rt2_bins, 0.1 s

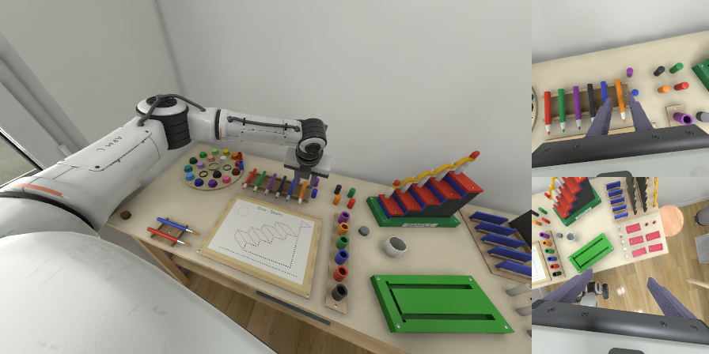R 329 -419 1107, 17 -4 -98, -26 -97 0, 128. L 600 131 832, 38 5 -93, 11 -99 0, 37. Base. Head 29 43. Camera 143 40 1277, 64 35 -68, 48 -88 0

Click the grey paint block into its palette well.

0 128 128 128 128 128 128 0 124 110 128 128 130 126 181 128 128 128 128 128
